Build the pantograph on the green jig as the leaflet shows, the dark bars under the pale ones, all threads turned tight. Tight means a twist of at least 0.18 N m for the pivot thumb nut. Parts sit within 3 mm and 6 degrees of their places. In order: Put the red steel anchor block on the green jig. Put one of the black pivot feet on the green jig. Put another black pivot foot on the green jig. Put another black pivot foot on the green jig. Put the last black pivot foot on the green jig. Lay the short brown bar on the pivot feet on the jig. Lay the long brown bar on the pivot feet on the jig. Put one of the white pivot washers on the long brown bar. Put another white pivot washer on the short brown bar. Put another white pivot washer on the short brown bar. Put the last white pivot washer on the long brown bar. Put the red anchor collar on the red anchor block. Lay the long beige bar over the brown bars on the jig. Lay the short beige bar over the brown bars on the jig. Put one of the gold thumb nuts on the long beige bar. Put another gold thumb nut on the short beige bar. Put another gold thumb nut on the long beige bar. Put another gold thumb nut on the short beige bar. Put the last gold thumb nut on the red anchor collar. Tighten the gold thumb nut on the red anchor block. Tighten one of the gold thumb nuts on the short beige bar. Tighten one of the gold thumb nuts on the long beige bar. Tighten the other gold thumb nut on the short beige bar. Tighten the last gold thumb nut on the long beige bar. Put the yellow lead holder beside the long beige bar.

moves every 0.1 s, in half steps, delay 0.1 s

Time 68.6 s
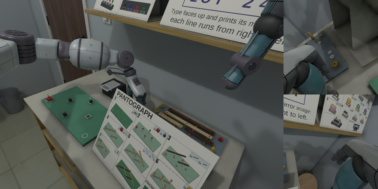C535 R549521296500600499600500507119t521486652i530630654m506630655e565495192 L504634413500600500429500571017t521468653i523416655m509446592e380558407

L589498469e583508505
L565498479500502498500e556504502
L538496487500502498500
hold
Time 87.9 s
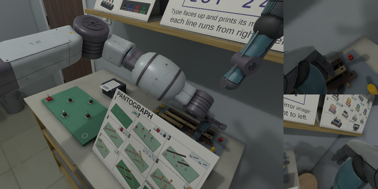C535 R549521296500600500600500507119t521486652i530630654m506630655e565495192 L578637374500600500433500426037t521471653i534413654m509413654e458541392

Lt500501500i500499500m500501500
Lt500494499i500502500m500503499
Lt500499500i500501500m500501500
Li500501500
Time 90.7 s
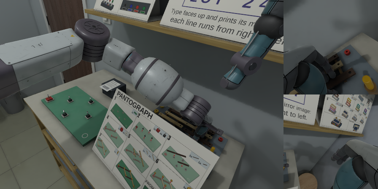C535 R549521296500600500600500507119t521486652i530630654m506630655e565496192 L577643373500600500433500426030t521468654i533417655m509416655e459543392

L505504505
L505506505
L503508503
L502508501
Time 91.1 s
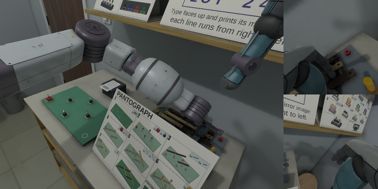C535 R549521296500600500600500507119t521486652i530630654m506630655e565496192 L578643374500600500433500426030t521468654i533417655m509416655e459544392

L500508500
L500506500
L500506500
hold
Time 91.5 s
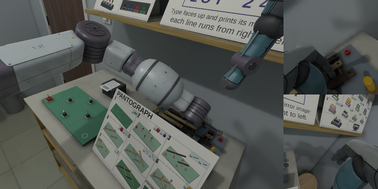C535 R549521296500600500600500507119t521486652i530630654m506630655e565496192 L578644374500600500433500426030t521468654i533417655m509418654e459545392

hold
Lt500495500i500504500m500503501
Lt500493500i500506500m500504501
Li500506500m500505500
Lt500494500i500506500m500506500
Lt500494500i500506500m500506500
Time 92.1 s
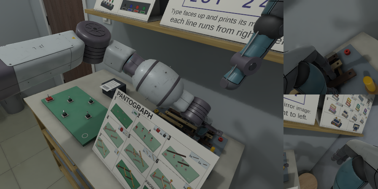C535 R549521296500600500600500507119t521486652i530630654m506630655e565496192 L578645374500600500433500426019t521462654i533422655m509422655e459545392

Lt500497499i500502499m500501499
L500504500t501494497i500503498m500501498
Lt501490497i499504498m500503498
Lt501489497
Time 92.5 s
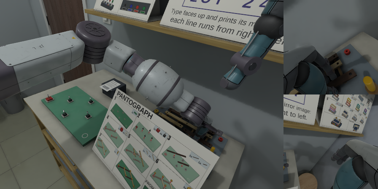C535 R549521296500600500600500507119t521486652i530630654m506630655e565496192 L578645374500600500433500426016t521461654i534424655m509424654e459545392

hold
Lt501491497m499504498
Li500505498
hold
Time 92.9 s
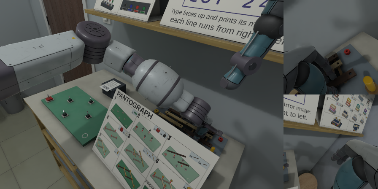C535 R549521296500600500600500507119t521486652i530630654m506630655e565496192 L578645374500600500433500426015t522460653i533424655m509424654e459545392

L500498500
L500492500
L500484500
L500476500
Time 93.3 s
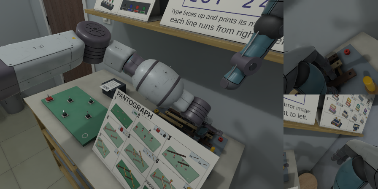C535 R549521296500600500600500507119t521486652i530630654m506630655e565496192 L578644374500600500433500426015t522460653i534424654m509424654e459545392

L500474500
L500476500e496484501
L500484502e498488500
Le498494500
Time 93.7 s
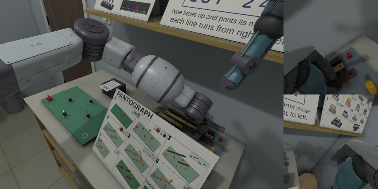C535 R549521296500600500600500507119t521486652i530630654m506630655e565496192 L578639374500600500433500426015t522460653i534424654m509424654e458542392

hold
hold
hold
L498484500
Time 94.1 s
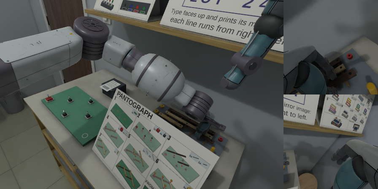C535 R549521296500600500600500507119t521486652i530630654m506630655e565495192 L578638374500600500433500426015t522460653i534424654m509424654e458542392

L495468503500502500500
L480458519500512500500e465470516
L459460536500522500500e431472532
L432464559498536500500e392478548
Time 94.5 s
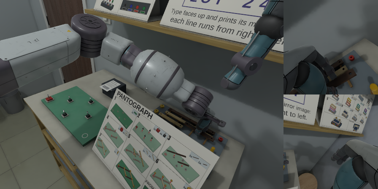C535 R549521296500600500600500507119t521486652i530630654m506630655e565495192 L577633375500600500430500428015t522460653i534424654m509424654e455539394

L410474574498548500500e368482551
L400478581498552500500e357482545
Re500500502 L394482576498554500500e357490537
Re500504502 L394490565496552501500e365498527
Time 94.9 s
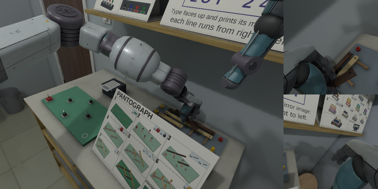C535 R549521296500600500600500507119t521486652i530630654m506630655e565495192 L560627389500600500412500452015t522460653i534424654m509424654e431534403

L399494558496550501500e377504520
L403486553496548499500e386506512
L400490548498546500500
L397488542498546500500e390540503
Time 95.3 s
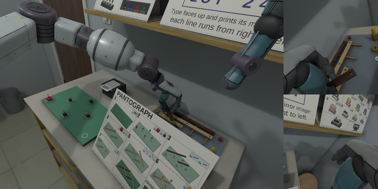C535 R549521296500600500600500507119t521486652i530630654m506630655e565496192 L539625401500600500401500486015t522460653i534424654m509424654e405534407

L390492538497548503500e395550500
L381492538497550503500e396544493
L375494529497552503500e401532488
L374488525498554500500e408520484
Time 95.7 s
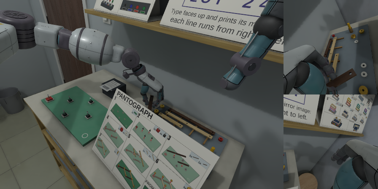C535 R549522296500600499600500507119t521486652i530630654m506630655e565496192 L517623409499600500402499520015t522460653i534424654m509424654e383543407

L373494517499554502500e422516483
L369498512497554503500e428514482
L370498505497554505500
L369504500497554505500
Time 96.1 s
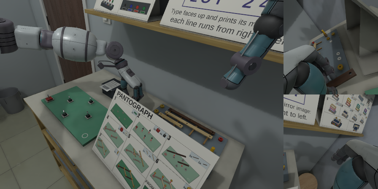C535 R549521296500600500600500507119t521486652i530630654m506630655e565496192 L491621413500600501416500554015t522460653i534424654m509424654e365546403

L371506493499554504500
L372510488499554504500
L371514483499554504500
L372516478497554505500
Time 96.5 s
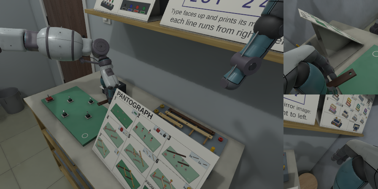C535 R549521296500600500600500507119t521486652i530630654m506630655e565496192 L464622412500600501442499582015t522460653i534424654m509424654e350549398

L374520472497554505500
L378524469499554504500
L385528465499552504500
L400526468499546504500
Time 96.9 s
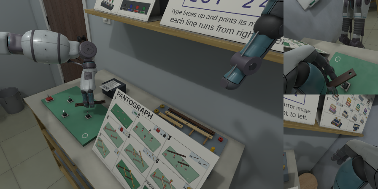C535 R549521296500600500600500507119t521486652i530630654m506630655e565496192 L442626408500600501472499596015t522460653i534424654m509424654e337550392

Re500500502 L426522474499534504500e466508479
L453514482499522504500
L477508491501512504500
hold
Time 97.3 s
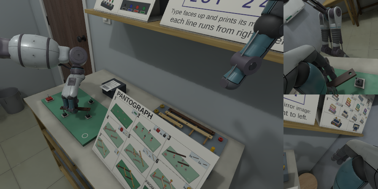C535 R549521296500600500600500507119t521486652i530630654m506630655e565496192 L423631402500600502502498600015t522460653i534424654m509424654e329552386

hold
hold
hold
hold
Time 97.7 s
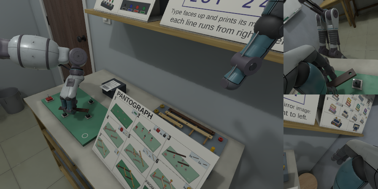C535 R549521296500600500600500507119t521486652i530630654m506630655e565496192 L422631401498600502504498600015t522460653i534424654m509424654e329552386

hold
L500500498
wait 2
L500502510493500497500
L501506520488498494500
L500512518
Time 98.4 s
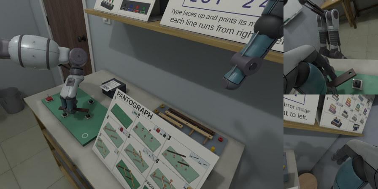C535 R549521296500600500600500507119t521486652i530630654m506630655e565496192 L422631402499600500504500600015t522460653i534424654m509424654e329552387

L500516508
L500516500
L500512498t500491498i498506499m501503499
L500510498
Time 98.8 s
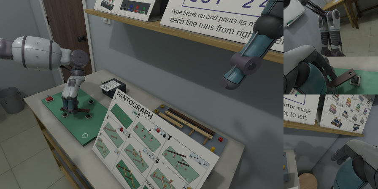C535 R549521296500600499600500507119t521486652i530630654m506630655e565496192 L422635404500600497503503600015t522460653i534424654m509424654e331552388

L500510500
hold
hold
L500500500
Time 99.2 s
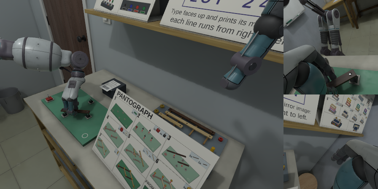C535 R549521296500600500600500507119t521486652i530630654m506630655e565496192 L422636404500600497503503600015t521460653i533425655m510424654e331552388

hold
hold
L501500496509498502500
L501502494520498506500
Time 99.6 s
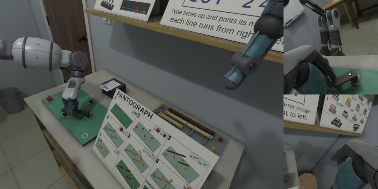C535 R549521296500600500600500507119t521486652i530630654m506630655e565496192 L422636404500600498503502600015t521460653i533425655m510424654e331552388

L500502492522498505500
L500502492519498502500
L501506494
L500508498
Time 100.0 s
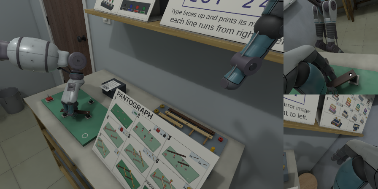C535 R549521296500600500600500507119t521486652i530630654m506630655e565496192 L422637403498599512501488599015t521460653i533425655m510424654e329552386

L500508502496500501500
L501508506490500500500t502490498i500505499
L501506506485502499500
L499506506485500499500
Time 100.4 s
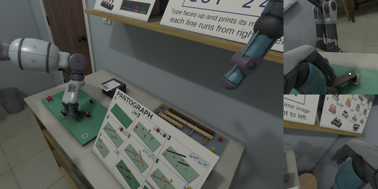C535 R549521296500600500600500507119t521486652i530630654m506630655e565496192 L422638403497600508501492600015t521460653i533425655m510423654e330552387

L501504504492500500500
hold
hold
hold
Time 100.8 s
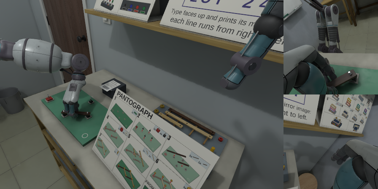C535 R549521296500600499600500507119t521486652i530630654m506630655e565496192 L422639403498600503502498600015t521460653i534424655m510423654e332552388

hold
L499504502492498500500
L499510504485498499500
L499512504488498501500
